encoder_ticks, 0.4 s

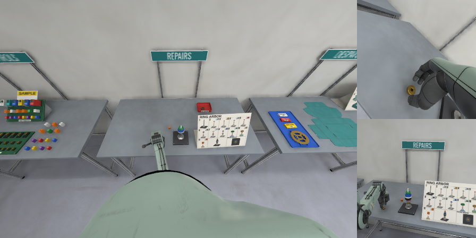R joints 1 6 87 -1 -56 1, 625 3 43, 0 0 -100, 100 -5 0, 43, tips 19 25 149, 31 87 150, 8 88 150, -13 48 80. Torso joints 839. Base. Head -18 51. Camera 102 -24 954, 60 -20 -78, -31 -95 0
2064,2115,3038,2036,1410,2064,43,19,25,149,31,87,150,8,88,150,-13,48,80,839,0,0,2048,1842,2628

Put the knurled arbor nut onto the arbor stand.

2064,2117,3009,2036,1438,2066,39,19,28,149,31,85,150,8,86,150,-13,48,79,839,0,0,2048,1842,2628
